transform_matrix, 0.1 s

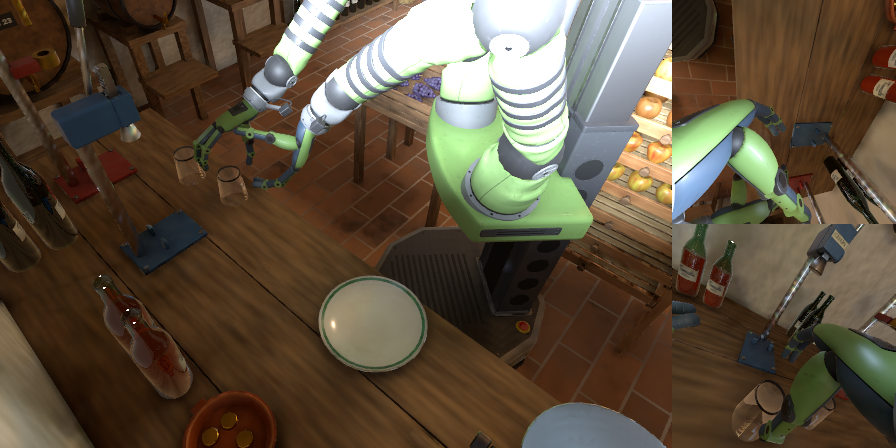R 706 74 120, 29 18 -94, 79 50 34, 101, tips 15 -17 143, 23 99 144, 6 99 144. L 626 184 220, 98 -5 -18, 17 -12 98, 113, tips 15 23 143, 23 -105 144, 6 -105 144. Camera 456 921 810, -1 -67 -74, -100 3 -1
right matrix: -0.533 0.795 0.290 0.706 0.846 0.502 0.180 0.074 -0.003 0.341 -0.940 0.120; gripper: 0.101; thumb: 0.015 -0.017 0.143; index: 0.023 0.099 0.144; middle: 0.006 0.099 0.144
left matrix: 0.070 0.172 0.983 0.626 0.991 -0.123 -0.049 0.184 0.112 0.977 -0.179 0.220; gripper: 0.113; thumb: 0.015 0.023 0.143; index: 0.023 -0.105 0.144; middle: 0.006 -0.105 0.144

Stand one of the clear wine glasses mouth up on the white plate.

right matrix: -0.526 0.799 0.290 0.707 0.851 0.495 0.177 0.072 -0.003 0.340 -0.940 0.085; gripper: 0.092; thumb: 0.015 -0.013 0.143; index: 0.023 0.094 0.144; middle: 0.006 0.094 0.144
left matrix: 0.070 0.172 0.983 0.626 0.991 -0.122 -0.049 0.184 0.112 0.977 -0.180 0.220
